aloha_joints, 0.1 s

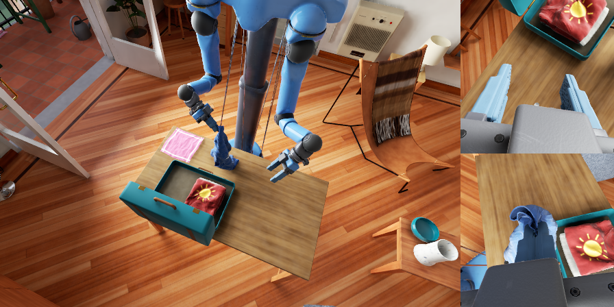R joints 1 -18 138 54 -96 -70, 347 -42 366, 21 80 -56, 98 -14 17, 3. L joints 32 4 124 44 -109 -78, 471 291 360, 48 -47 -74, -85 -45 -27, 61. Torso joints 836. Base. Camera 1007 268 1310, -50 -17 -85, -39 92 4
[0.565, 0.072, 2.156, 0.764, -1.911, -1.367, 0.65, 0.025, -0.306, 2.403, 0.950, -1.683, -1.220, 0.04, 0.836, 0.000, 0.000, 0.000]

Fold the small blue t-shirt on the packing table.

[0.565, 0.072, 2.156, 0.764, -1.911, -1.366, 0.65, 0.016, -0.268, 2.427, 1.021, -1.666, -1.148, 0.00, 0.837, 0.000, 0.000, 0.000]
